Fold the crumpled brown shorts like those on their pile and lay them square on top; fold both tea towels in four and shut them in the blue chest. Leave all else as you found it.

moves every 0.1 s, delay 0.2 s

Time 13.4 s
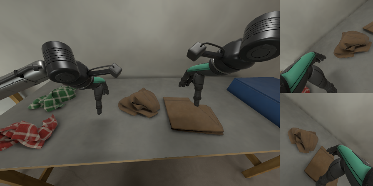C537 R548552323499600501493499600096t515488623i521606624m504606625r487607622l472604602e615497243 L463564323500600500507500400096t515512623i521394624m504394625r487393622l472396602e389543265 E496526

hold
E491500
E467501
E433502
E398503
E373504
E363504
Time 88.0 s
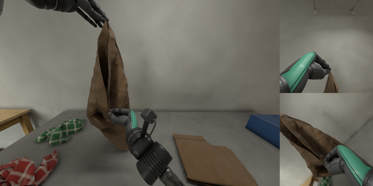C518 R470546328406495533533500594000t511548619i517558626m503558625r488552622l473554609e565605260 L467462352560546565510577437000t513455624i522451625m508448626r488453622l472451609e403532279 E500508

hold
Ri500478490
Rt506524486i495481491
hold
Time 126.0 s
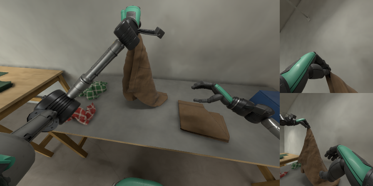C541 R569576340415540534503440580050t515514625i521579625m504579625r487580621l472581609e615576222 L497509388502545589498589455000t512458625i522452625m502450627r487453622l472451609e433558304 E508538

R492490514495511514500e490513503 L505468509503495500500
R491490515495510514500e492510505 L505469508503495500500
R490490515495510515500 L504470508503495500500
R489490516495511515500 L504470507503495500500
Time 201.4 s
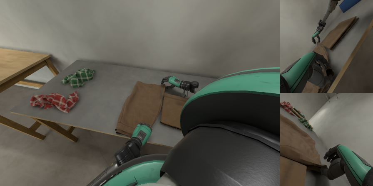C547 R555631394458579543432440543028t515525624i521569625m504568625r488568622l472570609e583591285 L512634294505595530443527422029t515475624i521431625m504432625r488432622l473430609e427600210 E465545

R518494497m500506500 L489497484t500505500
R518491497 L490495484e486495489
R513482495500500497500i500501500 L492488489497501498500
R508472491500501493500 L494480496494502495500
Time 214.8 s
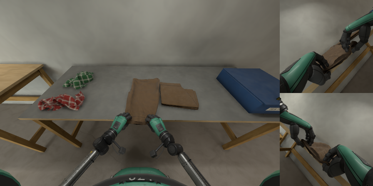C545 R513642323467576556468435569012t516537623i521560624m504566625r487562622l472563609e574601207 L482642327534576556468565431015t516463621i521434625m504432624r487435622l472435609e416599214 E500542

Rt499496501i500501501r500496499 Lt500504502i500503500
Rm500498500 Lt500505502m500501500
Rt499497501 Lt500505501i500502500r500503500l500501500
Li500503500r500504499l500502500
Rl501499500 Lm500502500
Lt500501501i500502500
Rm500498500 Lt500501501
R499502500503500501500t500498500i500502500m500499500r501500500l500502500 L500504499502499499500t500502500i500501499m500501500r500501500l500498500
R498504499507501503500t500494501i500507501m500504500r500506500l499509501 L500506497507499497500t500505500i500497499m500498500r500496500l500493500
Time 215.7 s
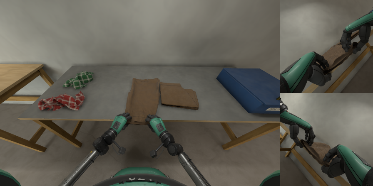C545 R513642324467576556468435569016t515532624i521561625m504565625r487560622l473560609e574601207 L482642327534576556468565431022t515470624i521434626m504432625r487436622l472437609e416599214 E500542

R499506498510502505500t500490501i500511501m500508500r500512500l500510501 L500507496510498496500t500508500i500494500m500495500r500491500l500490500
R500506498511503505500t500490500i500510500m500508500r500513500l500510500 L501508495510498496500t500508501i500494500r500491499l501490500
R500506498511503505500i500507500m500506500r501510499l500509499 L501507495511497496500i500496500m500497500r500493499l501493500
R499505499511502505500i500503500m500504500r501504499 L500507496511497495500t500502500i500498500
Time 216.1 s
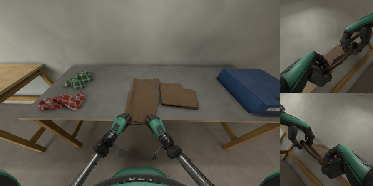C545 R513643323465568564472427563030t515525625i521569626m504570625r487568622l472568610e585599215 L482643326536568564472573438033t515476624i521429625m504428625r487430622l472429609e433602205 E500542

R499505499511502505500m500501500 L500507495511498495500r500499500e532501499
R499505498511502504500r500499500 L501506496511498495500r500501500e519501504
R499504498508501503500 L500504497508498497500i500502500m501503499e511501504
Rm500499500 L500502498504498499500m501504499r501502500e505500502
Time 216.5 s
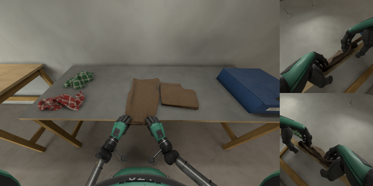C545 R512645323463555575479417551039t515520624i521574626m504575625r488575621l472576609e586599221 L482645325538555575479584449041t515479624i521424626m504423626r487424621l473424609e447602204 E500542

Li500503499m500505499r501503500
R500499500500500500500 L499501500500500500500i500503499m500505499
Rm500499500 Lm500505499
Li500503500m500505499r500502500
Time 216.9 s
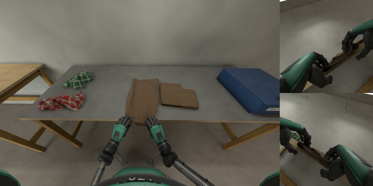C545 R512646323463550578481414547039t515520624i521574626m504574625r488574621l472576609e586600222 L483645324537550579481587454039t515479624i521425625m504424626r488426622l473424609e448602205 E500542

Lm500505499
Lm500505499
Ri500499500r500497500l500497500 Lt500498500i500504500m500501499r500503500l500503500
R499499501t501507499i500495499m500498499r500494500l500494500 L500500501t500493499m500503499r500505500l500505500
R499497502t500501500i500498500m500499500r499500500l500498500 L500499502t500500501i500501500m500501500r500502500l499500500e494501500
R499496503t500504500i500495500m500495500r500497500l501497500 L500498502t500497500i500505500m500505500r500504500l500503500e492501501
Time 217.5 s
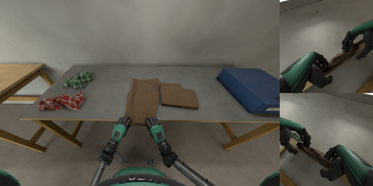C545 R512645323463550578481413546037t515521624i521572625m504573625r488571621l472573609e586600222 L483645325537549579481587454036t515477624i521428626m504425625r488427622l473427609e448602205 E500542

R499497502t500503500i500496500r500496500l501496500 L500498502t500497500i500505500r500506500l500505500e492501501
R498497502t500503500i500495500m500495500 L501497503t500495500i500506500m500505500l500504500e493500501
R498497502t500503500i500495500m500495500r500496500l500495500 L501497503i500506500m500505500r500506499l500505500e493501502
R499496502t500503500i500495500m500495500r500496500l500496500 L501497503t500497500i500506500m500505500r500505499l500504500e493500501
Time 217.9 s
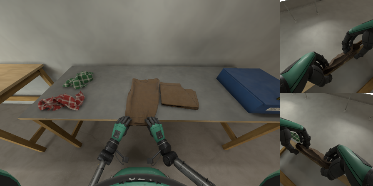C545 R512644324463550578481414547027t515525624i521567625m504568625r488567621l473569609e586600222 L483644325537550578481587454028t515474624i521432626m504429625r488432622l473431610e445603205 E500542

R499496502t500507500i500495500m500495500r500496500l500495500 L500497502t500496500i500506500m500505500r500506500l500506500e494500502
R499496502t500503500i500495500m500495500r500496500l500496500 L500497502t500496500i500506500m500505500r500505500e494500502
R499497502t500503500m500496500r500496500 L501498502t500496500m500505500r500504500e495501501
Rt500503500e502500502 Lt500496500m500505500e497501501
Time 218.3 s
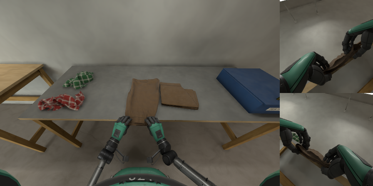C545 R511642324463550578481413546016t515531624i521561625m504562625r488563621l473563609e586600222 L483643326537550578481587454018t515469624i521438626m504435625r488437622l472437610e443603205 E500542

L500500501t500490497i499508498m500503499r500506500l500505500
Rt500506498i500496498m500498499r500496500l500496500 Lt502478491i499515494m500507497r500507500l500506500
Rt502520493i499488496m500493498r500493500l500493500 Lt504468484i499521491m500510495
Rt504531486i499481493m501490496 Lt504470484i499522490m500510496
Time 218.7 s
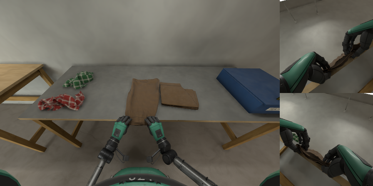C545 R511642325463550578481413546011t515533624i521558625m504560625r488560621l472561609e586600222 L483642326537549579481587454006t516461622i521441626m504439625r487442623l472441610e442603206 E500542

Rt504531484i499482492m501490495
Ri498481491m501489495r500497500l500498500 Lr501508497l500501500
Rt503530484i497480491r500497500l500498500 Lt506473485i503524490
Rm500488495r500497500l500498500 Lt506473485m501509496l500502500
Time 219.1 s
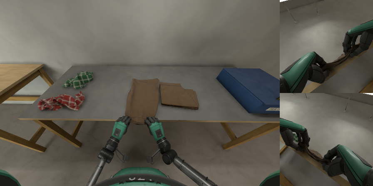C545 R511642325463550578481413546001t517540622i526555625m504558625r487554622l472555609e586600223 L483641327537549579481587455001t514457621i516441625m503441624r487444623l472444610e442603206 E500542

Ri493482492r500497500l500498500
Rt507529485i500479491m501487495l500498500 L499503500t505472485i502525490
Rr500497499
Rt508530484i501478490
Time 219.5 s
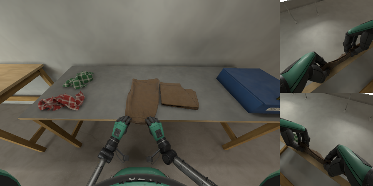C545 R511642325463550578481413546000t512541621i518556625m503557625r487552623l472553609e586600223 L483641327537549579481587455001t515457621i519441626m504441624r488445622l472446610e442603206 E500542

Ri498477490m501487494r501496499l500498500 Lt504471484i499526489m501510496l500501500
Rt506531483
R500495501 L500497500498500500500
R500487502499500500500m500486494r500497499 L500488500m500510496l500501500
R501474505498499500500 L500475502497501500500t503470483i498526488
